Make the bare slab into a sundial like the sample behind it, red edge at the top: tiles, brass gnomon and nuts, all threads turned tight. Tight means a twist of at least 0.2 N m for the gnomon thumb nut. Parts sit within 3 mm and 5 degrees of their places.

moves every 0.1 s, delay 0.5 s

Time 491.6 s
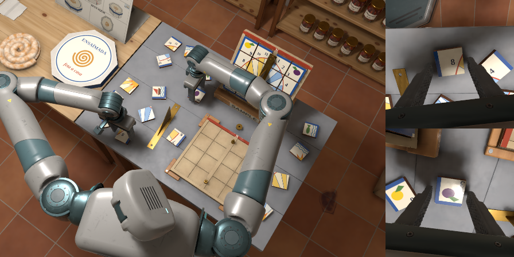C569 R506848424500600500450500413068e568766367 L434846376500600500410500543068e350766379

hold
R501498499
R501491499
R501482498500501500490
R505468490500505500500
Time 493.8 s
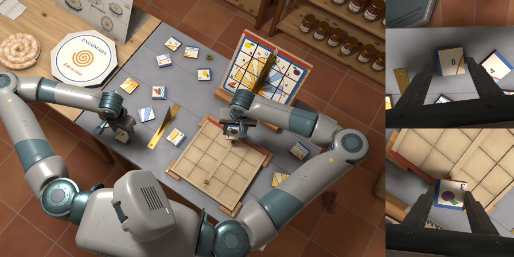C569 R544832372500600501401500513057e617753328 L434845376500600500410500543068e350765379

R503504496
R500500498500501499500
R500499498
hold
R500500499 L499501499
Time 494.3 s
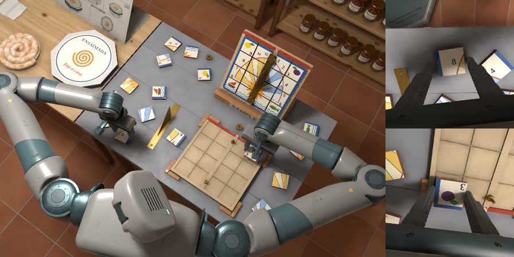C569 R563840356499600500415499553057e630759306 L434845376500600500410500543068e350765379

R498505499 L499506500
R497511498500501500500 L498512500500499499500
R497513498 L499514500
R498511499 L499512499
R499507499 L499507499500500500500
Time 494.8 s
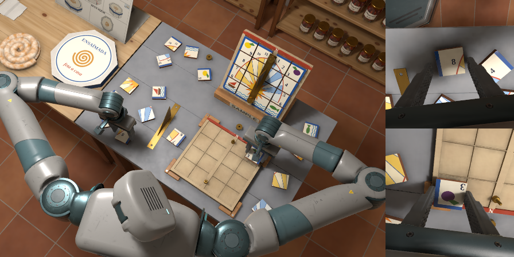C569 R564842355500600500416500554057e630760305 L434845376500600500410500543068e351765379

R499503499500500500510 L500503499500500500482
R499501499500500500507 L500501499
hold
hold
R500498500 L500499500
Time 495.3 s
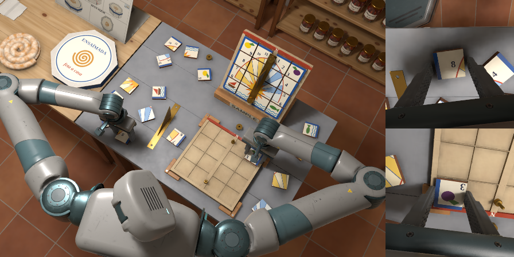C569 R563845355500600500416500555057e630762306 L434850376500600500410500543068e350768379

R500492499 L500492500
R501483500500499500504 L501483499500499500490
R504469500500493500500 L506471499500493500500
R510459501500485500500e504480488 L514463497500484500500
R519456504500471500500e505479483 L527463496500470501500e530479520
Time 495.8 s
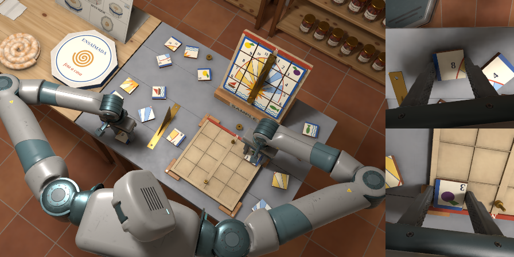C569 R563846355500600500416500555064e630762306 L434850376500600500410500543057e350768379

R528461506500458500500e505483480 L539469495500457501500e543481526
R534472508500449500500 L548479494500447501500
R537484509500444500500 L553489494500442500500
R538492509500442500500 L555495494500440500500
R539496509500441500500 L555498493500439499500
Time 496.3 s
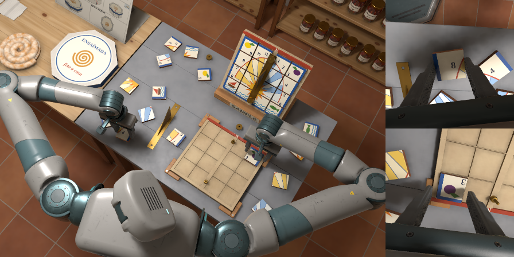C569 R565837356500600500412500547068e631759304 L436842376501600500406501533057e351765380

R539498509500440500500e504503485 L556499493500438499500
R540499509500439499500e503500487 L557499493501437499500
R540499510500438499500 L557499493500436500500e565500513
R540499510501438499500 L557499493500436500500
R539499510501440500500e501503494 L557499493500436500500
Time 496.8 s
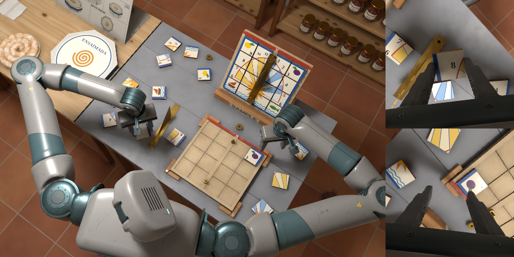C569 R579828360500600500403500478068e633755295 L456835375499600500408499461057e371760391

R536500509500444500500e501500496 L558499493501436499500
R529504507500454499500 L558499493501436499500
R521509505500465499500 L557500493501436499500
R513508503501478499500 L555502493500438499500
L551504494500441499500
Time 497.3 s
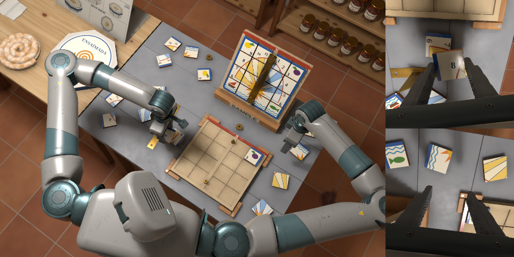C569 R595828364500600500452500412068e635757289 L479835373499600500471499404057e396761398

R502501500 L542511494500452499500
L531518496501464499500
L518517497501478499500
L509511498
hold
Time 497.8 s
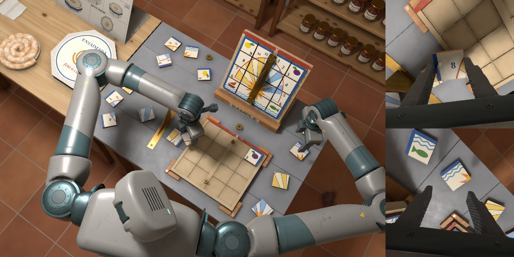C569 R605831367500600500504500400068e635757287 L502836371499600500555500416057e421761399

hold
hold
hold
R499499499
hold
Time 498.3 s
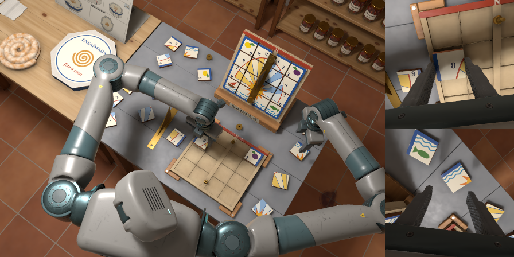C569 R606831367500600500506500400068e635758287 L513841370500600500583500445057e433766397

R497499499 L497499499
hold
L497499500
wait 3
L499505499500499500500
L500510499
L500512499
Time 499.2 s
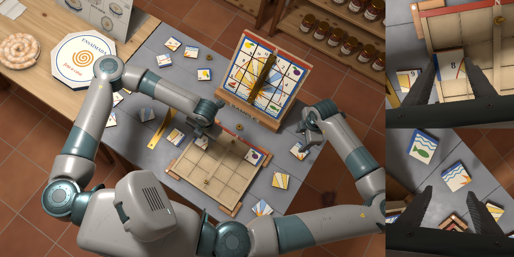C569 R605831367500600500506500400068e635758287 L513842370500600500584500445057e433766397

L500511499
hold
L499503500500500500510
L499500500500500500507
R497498500 L499499500
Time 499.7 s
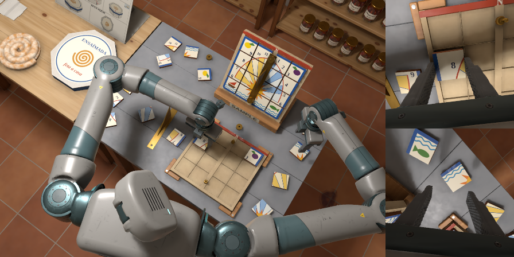C569 R605831367500600500506500400068e635758287 L513844370500600500584500446057e433767397

R487493501 L499492499
R473488503 L497484500500500500504
R451488506 L489472502
R431492509 L477465506500501499500
R417496512e483490556 L458467512500502500500
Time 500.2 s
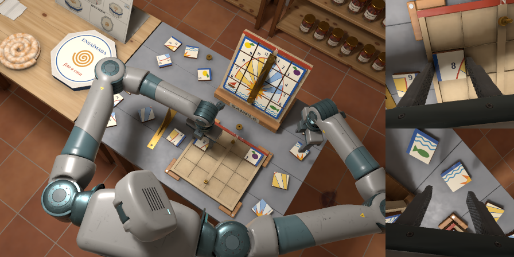C569 R605831367500600500506500400068e635758287 L513846370500600500584500446064e433769397

R410498516 L440473519500503500500
R409498520 L426483524500503500500e422488504
R412499524 L419491527500503500500e415493499
R417499530 L417496530500504500500e412495493
R422499536 L417499532499504501500
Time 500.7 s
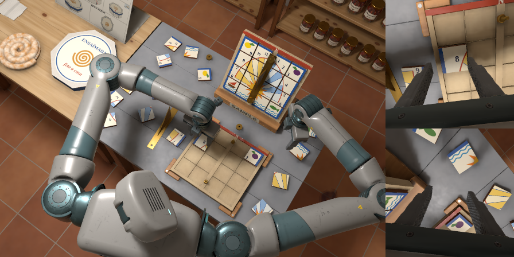C569 R589828369500600500506500400068e634756294 L509838371500600500584500446068e430765398

R429499543500500501500 L419499535499504501500
R434499549e445498566 L420499537500504501500
R441499557e444499560 L421499541
R448499564e442499555 L422500544500503501500
R455499571 L424502547500504501500
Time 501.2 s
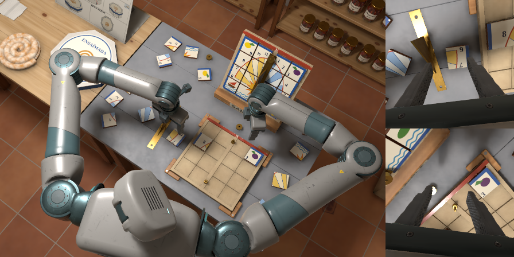C569 R555828378501600500506500400068e622752322 L480832381501600501581500442068e400760398

R461501577 L426505548500504501500
R468506582 L431512547501504500500
R473512584 L437519545501503500500e463510476
R479519579 L451526535e476509483
R484524573 L465529526501502501500e487511490
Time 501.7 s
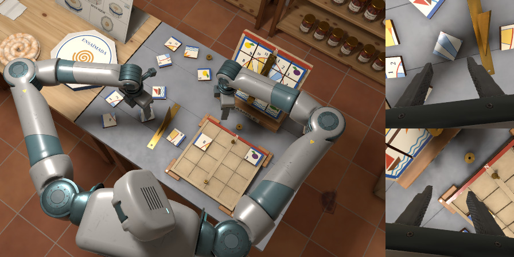C569 R530828400500600499506499400068e600751347 L448832397500600500578499438068e366760388

R489530563 L478528516
R492536551 L489519508
R496537536 L495509503
R499527521
hold
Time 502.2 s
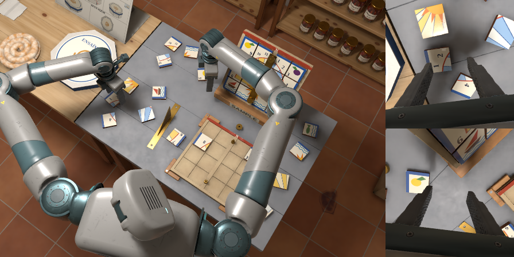C569 R517832432500600498506498400068e573756365 L422839414501600499575499434068e347763377

hold
hold
hold
hold
hold
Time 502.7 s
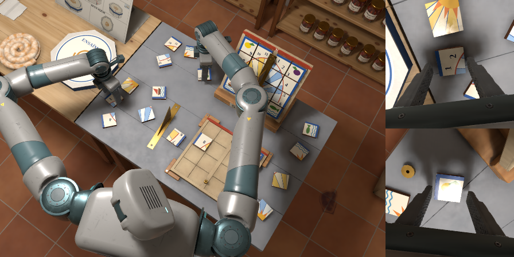C569 R513845449500600499506499400068e550766372 L418846417500600500574500433068e345766375

hold
R502499497 L502498499
R503499497 L503498499
hold
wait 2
R500500498
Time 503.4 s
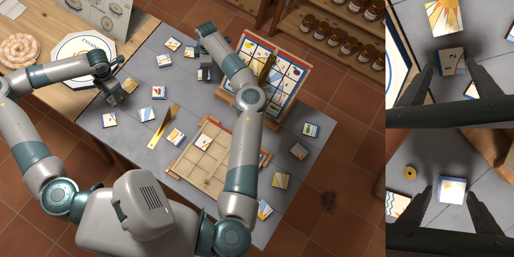C569 R513846450500600500506500400068e549767372 L418846417500600500574500433068e345766375

R500505498500499500500
R500511498
R501513498
R501511498
R501506498
R501502498500500500482
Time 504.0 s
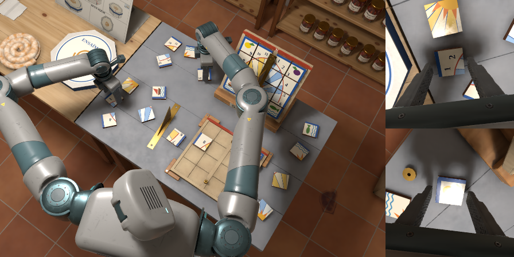C569 R514846449500600500506500400068e550767372 L419845417500600500574500433068e346766375

hold
hold
hold
R500498498
R500491498
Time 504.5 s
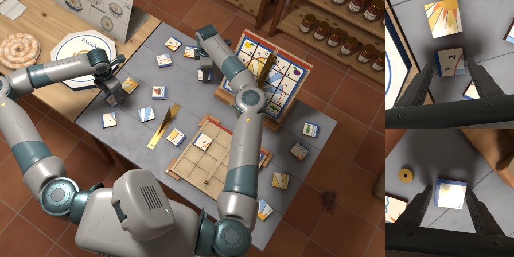C569 R514850449500600500507500400068e549770372 L419846417500600500574500433068e346766375

R500483497500499500490
R499470490501496500500
R497462479500492500500
R495463462500486501500
R493468446499480501500
R493479433499475501500
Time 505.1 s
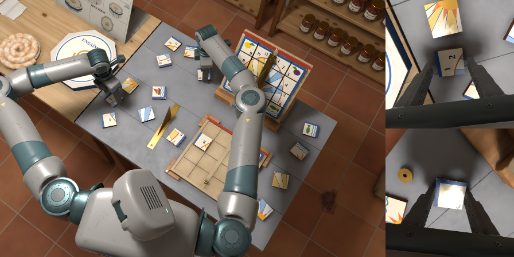C569 R514850449500600500507500400057e549770372 L419846417500600500574500433068e346766375

R494488426499472500500
R499495422499471500500
R504498421499470500500e546492477
R510499420498469501500
R515499421498469500500
